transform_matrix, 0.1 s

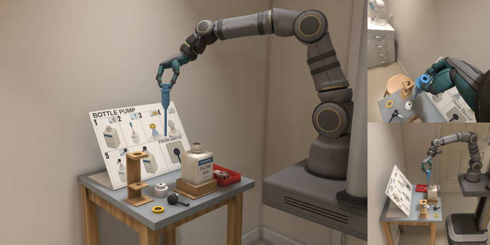R 501 247 1175, -16 37 -91, 91 41 1, 13, tips 12 26 104, 19 53 106, 4 51 104. Base. Camera -284 938 1263, 70 -69 -20, -70 -71 0
matrix: -0.377 0.912 -0.163 0.501 0.832 0.411 0.374 0.247 0.408 0.005 -0.913 1.175; gripper: 0.013; thumb: 0.012 0.026 0.104; index: 0.019 0.053 0.106; middle: 0.004 0.051 0.104
base: 0.000 0.000 0.000

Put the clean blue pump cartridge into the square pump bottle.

matrix: -0.463 0.864 -0.200 0.474 0.791 0.504 0.346 0.173 0.400 0.002 -0.917 1.170; gripper: 0.000; thumb: 0.017 0.038 0.101; index: 0.018 0.043 0.103; middle: 0.004 0.051 0.103
